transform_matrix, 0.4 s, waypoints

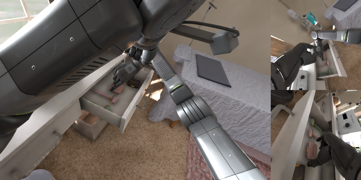R 737 -206 39, 34 18 -92, -45 89 1, 61, tips 15 -5 124, 15 98 126, 6 44 74, -10 40 66, -22 39 59. L 563 -179 265, 19 3 -98, -83 55 -14, 0, tips 33 -78 95, 28 -106 124, 6 -40 64, -10 -37 59, -22 -37 55. Head -24 18. Camera 320 -40 447, 62 -39 -68, -36 -91 19
right matrix: -0.829 -0.447 0.337 0.737 -0.409 0.895 0.179 -0.206 -0.381 0.011 -0.924 0.039; gripper: 0.061; thumb: 0.015 -0.005 0.124; index: 0.015 0.098 0.126; middle: 0.006 0.044 0.074; ring: -0.010 0.040 0.066; little: -0.022 0.039 0.059
left matrix: -0.532 -0.826 0.187 0.563 -0.836 0.547 0.035 -0.179 -0.131 -0.138 -0.982 0.265; gripper: 0.000; thumb: 0.033 -0.078 0.095; index: 0.028 -0.106 0.124; middle: 0.006 -0.040 0.064; ring: -0.010 -0.037 0.059; little: -0.022 -0.037 0.055
head: -0.423 0.322

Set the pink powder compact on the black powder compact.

right matrix: -0.806 -0.488 0.334 0.750 -0.445 0.873 0.202 -0.193 -0.390 0.014 -0.921 0.011; middle: 0.006 0.043 0.075; little: -0.021 0.039 0.060
left index: 0.029 -0.110 0.122; middle: 0.006 -0.040 0.065
